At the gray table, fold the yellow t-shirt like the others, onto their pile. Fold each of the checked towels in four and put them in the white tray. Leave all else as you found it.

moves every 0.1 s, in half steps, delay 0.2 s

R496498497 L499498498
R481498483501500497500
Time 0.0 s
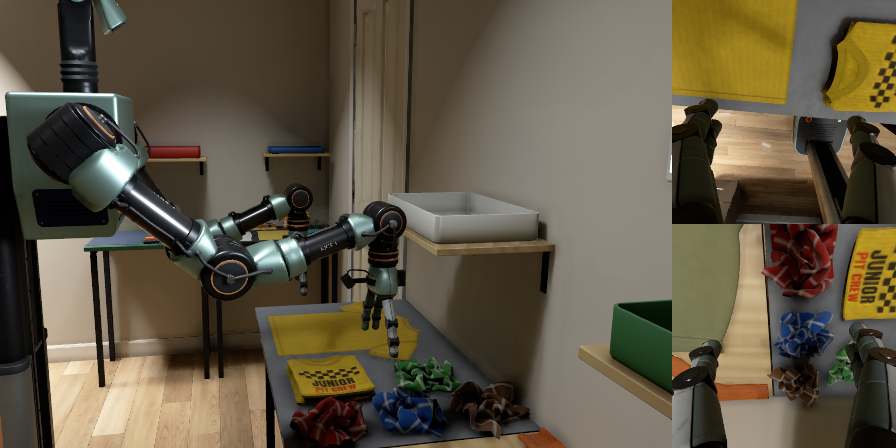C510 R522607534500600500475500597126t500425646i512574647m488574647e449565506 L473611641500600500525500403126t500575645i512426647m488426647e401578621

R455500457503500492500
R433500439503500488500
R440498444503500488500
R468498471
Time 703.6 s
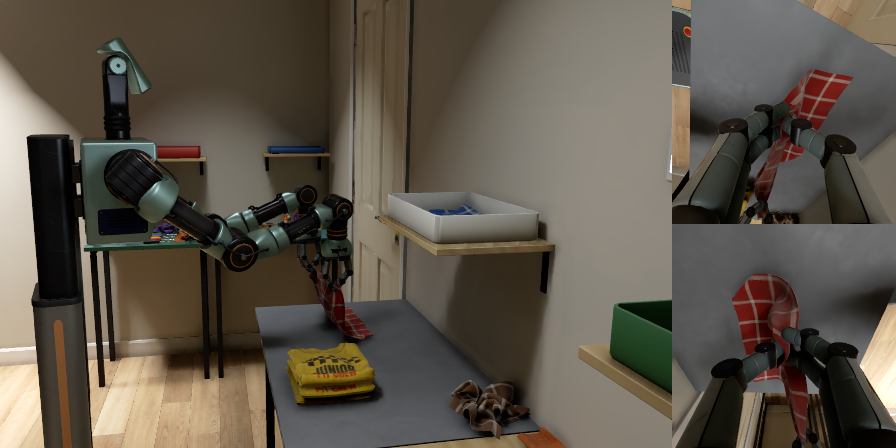C510 R499620671500599513403503475000t500495646i512506646m488504647e432583624 L479620721509599491585497552000t500503644i512498648m488498647e400584702

R525498510 L526498512 B485500500
R527498511 L526498512 B485500500
R527498510 L525496510 B485500500
R525498510 L525496510 B485500500
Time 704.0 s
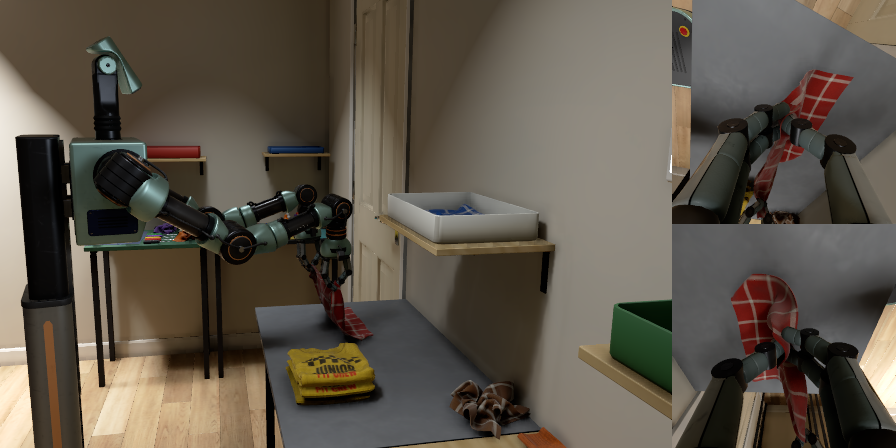C510 R499620671500599513403503475000t500495646i512506646m488504647e432578622 L478620721509599491585497552000t500503644i512497648m488499647e398579703

R522498509 L522498509 B485500500
R519496507 L519498508 B487500500
R516496506 L516496506 B489500500
R512498506 L511496504 B492500500
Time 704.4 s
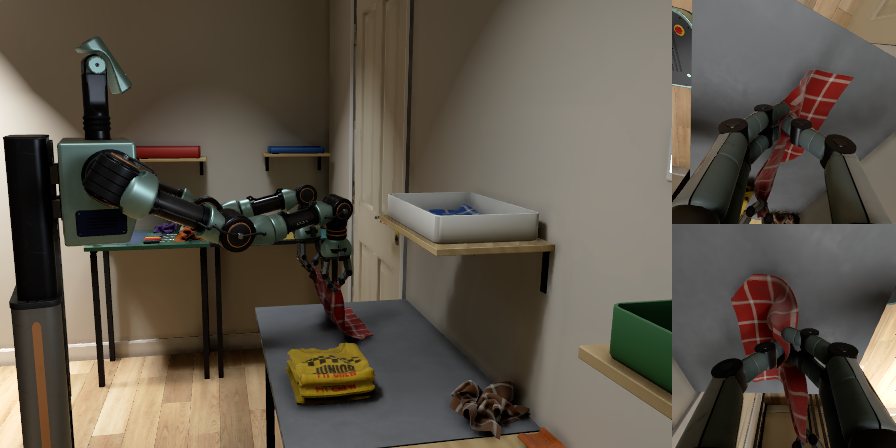C510 R499621671500599512403503475000t500495646i512506646m488504647e432569620 L478620721509599491585497552000t500503644i512497648m488499647e397571703

R508498503 L508498503 B494500500
R502498499 L504498503
hold
hold
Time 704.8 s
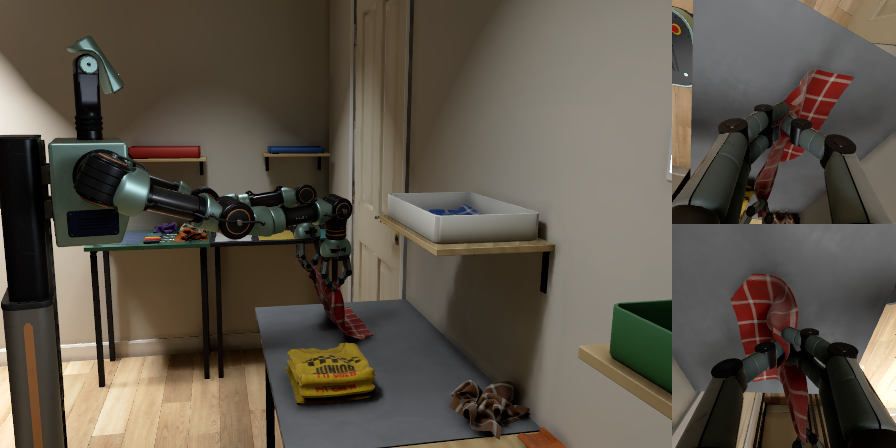C510 R498620671500599513403503475000t500495646i512506646m488504647e432562619 L478620720509599491585497552000t500503644i512497648m488499647e396564703

R496498497
hold
hold
hold
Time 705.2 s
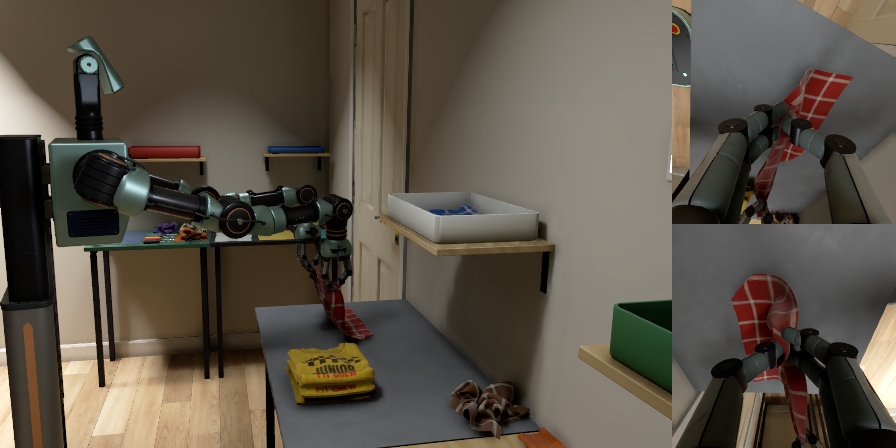C510 R499621671500599513403503475000t500495646i512506646m488504647e432561619 L479620721509599491585497552000t500503644i512497648m488499647e396564704

hold
hold
hold
hold
hold
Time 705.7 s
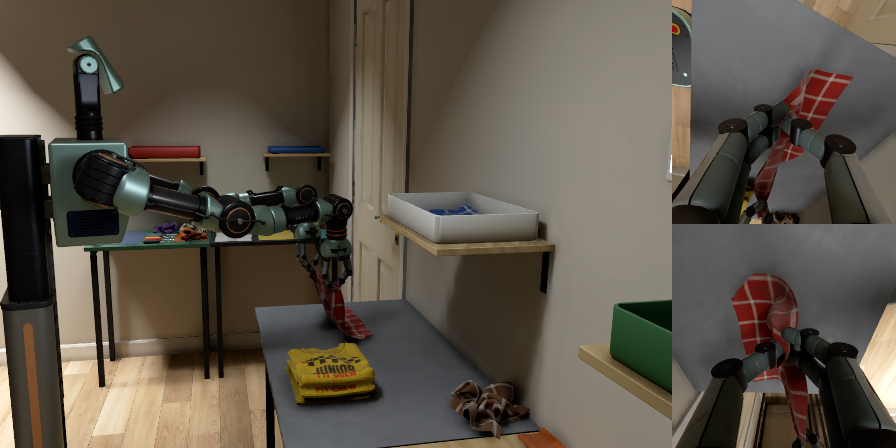C510 R499620671500599513403503475000t500495646i512506646m488504647e432561619 L478620721509599491585497552000t500503644i512497648m488499647e396564704

hold
hold
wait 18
R484510490 L482512491
R473524484 L471526485
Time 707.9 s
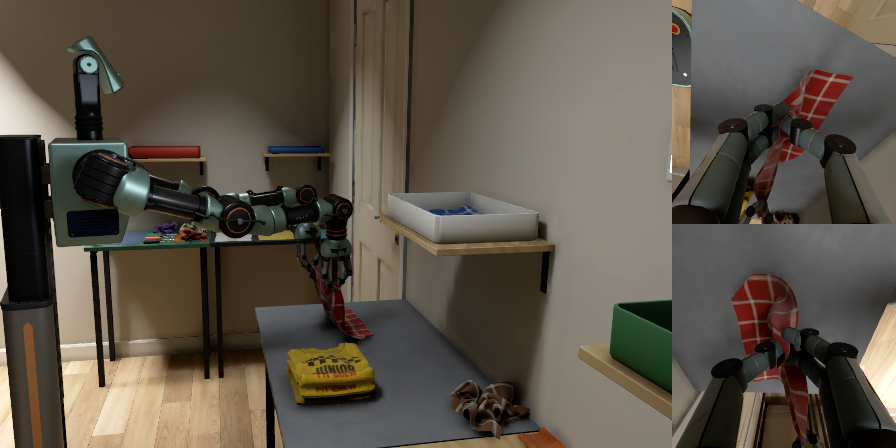C510 R499620671500599513403503475000t500495646i512506646m488504647e432561619 L478620721509599491585497552000t500503644i512497648m488498647e396564704

R466532480 L462534480
R467530482 L465530481
R467532482 L466532480
R470532483 L469532481
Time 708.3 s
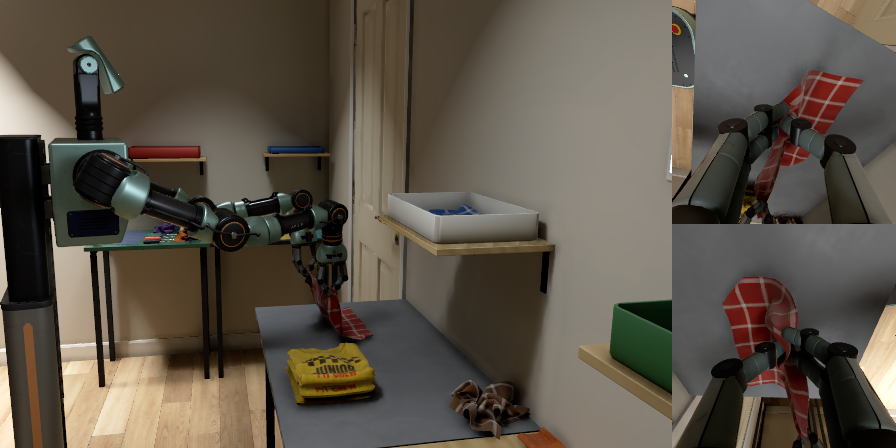C510 R495625668500599513403503475000t500495646i512506646m488504647e427571618 L474625719510599491585496552000t500503644i512497648m488498647e392573701

R469532481502498499500 L466534480
R467534482503498501500 L467534482497502499500
R467534482503500501500 L467534482496500497500
R469532481505500502500 L468534484496500497500
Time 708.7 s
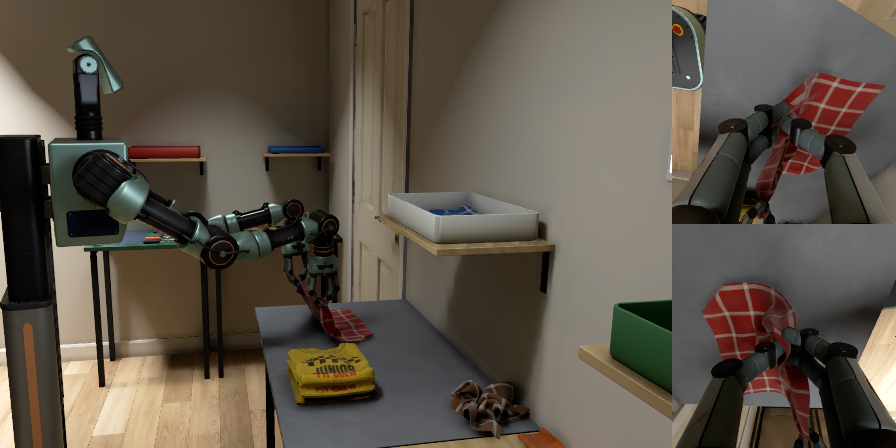C510 R489632665500599513403504474000t500495646i512506646m488504647e421582616 L468632715509599491585496552000t500503644i512497648m488498647e386584697

R469534481505500502500 L467534482495500498500
R468534480505500502500 L469532481494500496500
R468536480507500501500 L469534481494500496500
R471534481507500501500 L470534483496500495500
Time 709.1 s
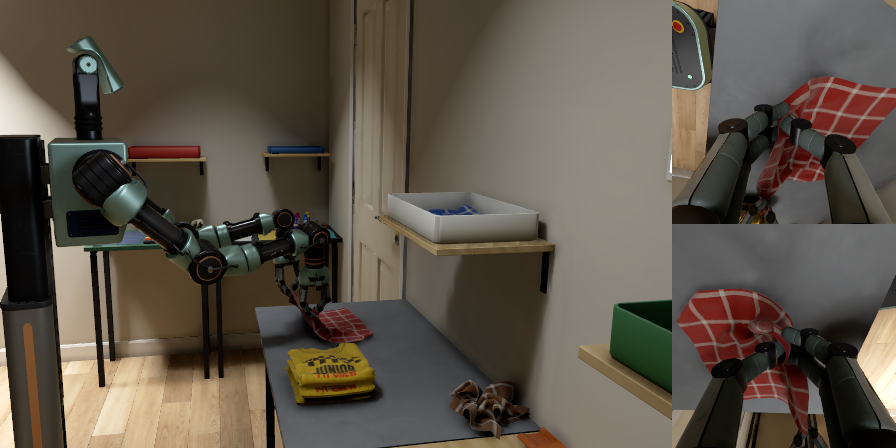C510 R483639662499599516403503474000t500495645i512506646m488504647e414590613 L461639711511599488586497552000t500503644i512497648m488498647e379591694

R471534481507500501500 L468534484496500495500
R468534480507500501500 L467534482495500494500
R468534480509500500500 L470534483495500494500
R472532482509500500500 L472532482493500494500
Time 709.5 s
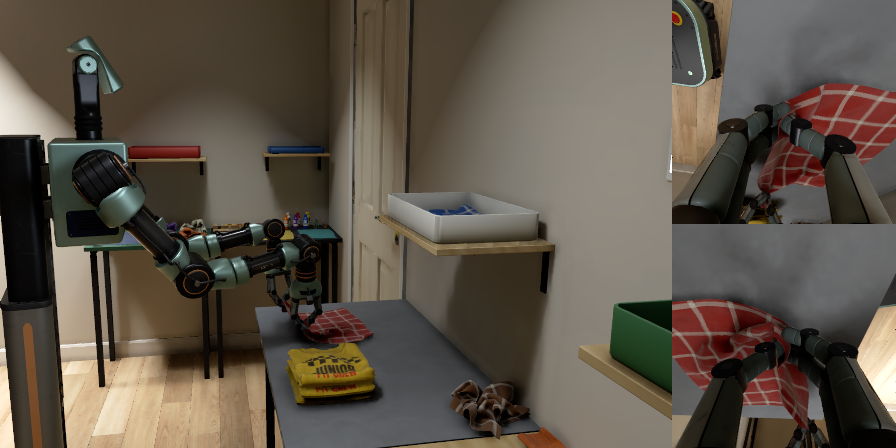C510 R476647658498598521403504475000t500495645i512506646m488504647e407598608 L455647708514598484585496552000t500503644i512497648m488498647e372598691

R483520488 L481520489
R494506496
hold
hold
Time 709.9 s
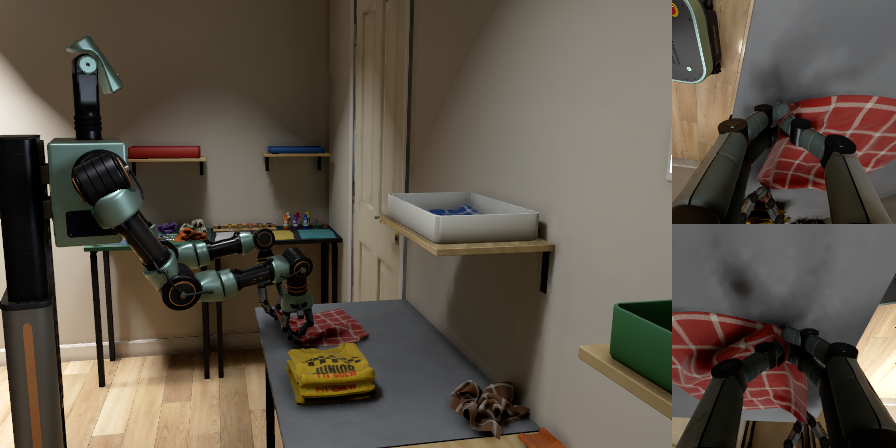C510 R471653655498596526403505475000t500495645i512506646m488504647e401603604 L450653705518597481585495552000t500503644i512497648m488498647e365603689

L497498499
hold
R499496498
hold
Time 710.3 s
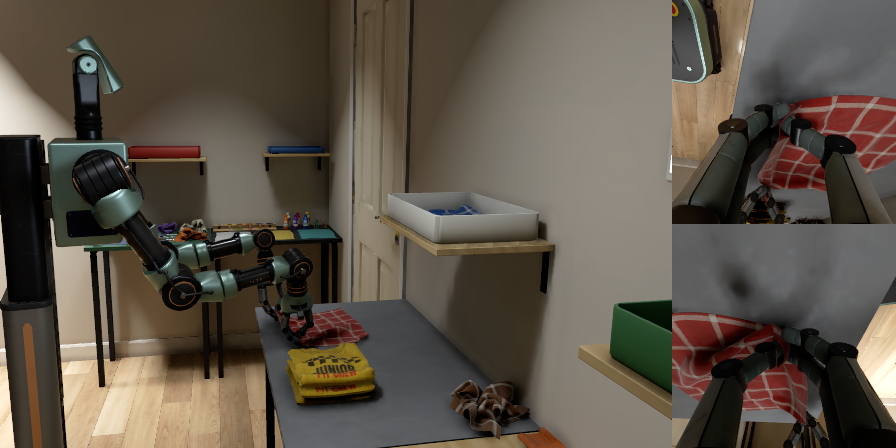C510 R471654655498596526403505475000t500495645i512506646m488504647e401603604 L450653705518596480585495552000t500503644i512497648m488498647e365603689

R500498500
hold
hold
hold
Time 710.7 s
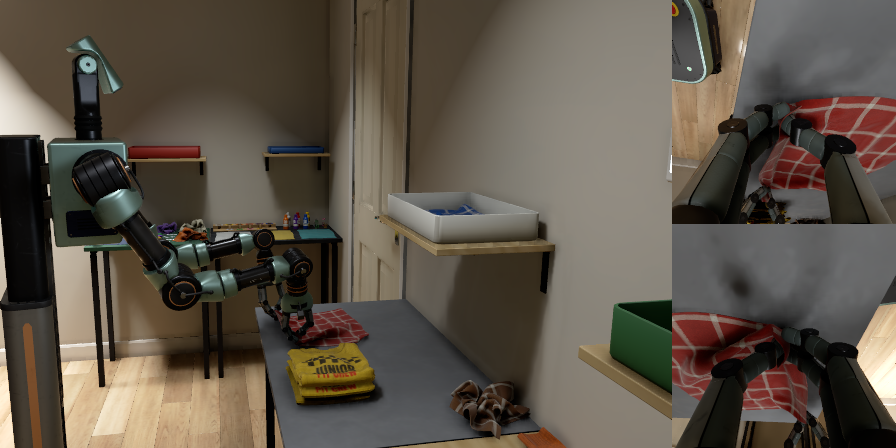C510 R471653655498596526403505475000t500495645i512506646m488504647e401603604 L450653705517597480585495552000t500503644i512497648m488499647e365603689

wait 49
Rt500521487i500486492m500482490 L499498498499500498500t500481488i500518489m500516491
R496498497502498499500t500504495i500500498m500499497 Lt500498496i500501495m500499497
R494498496t500481500i500519501m500518500 L495500498499500498500t500516501i500484499m500476501
R491498495502500499500t500476500i500525501m500525500 L492498497499500498500t500529502i500476500m500470501
R491498495t500472501i500525501m500524500 L489498496t500533503i500470500m500470501
R491498495503500501500t500484500i500514500m500517500 L489498496t500519501i500480500m500483500
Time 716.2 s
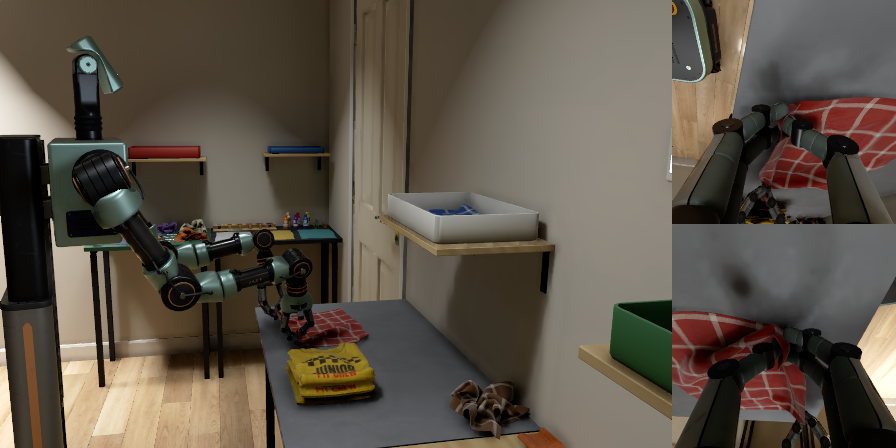C510 R471654655498596527404505474000t500491644i512510645m488507646e401603603 L450654705518596480585495552000t500505642i512494646m488495645e364604689

R490498494t500493500m500509500 L488498499t500507500i500491500m500493500
R492496493i500501500 L491496500
R494492492 L489494501t500499500
R496490491 L489492501
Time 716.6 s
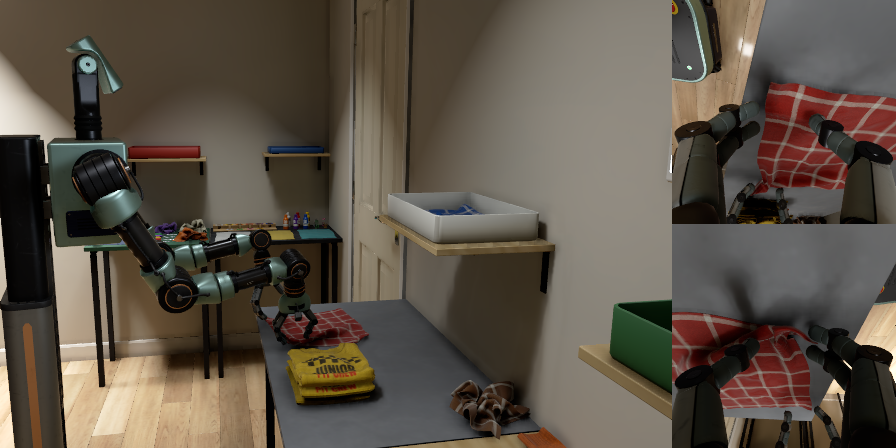C510 R469653654498596528403505474050t500466645i512533647m488532646e399604602 L448654704519596480585494552051t500535646i512467646m488467647e362605688

R496486491 L490486502
R498480492 L494480505
R501474493497500499500 L494472507
R506466493496500500500 L500464509503500501500
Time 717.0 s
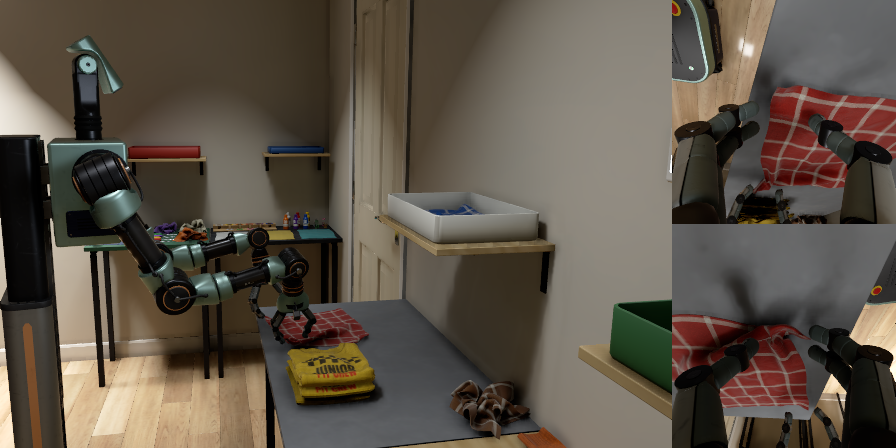C510 R469652652498596528403505474051t500465645i512533647m488533646e398605602 L446652705519596480585494552050t500534646i512467647m488467647e361605688

R514454496493500499500 L506456513504500505500
R521448499491500500500 L514450516506500508500
R529446506487500502500 L523444520507500510500
R537446509486500502500 L533446522508500512500
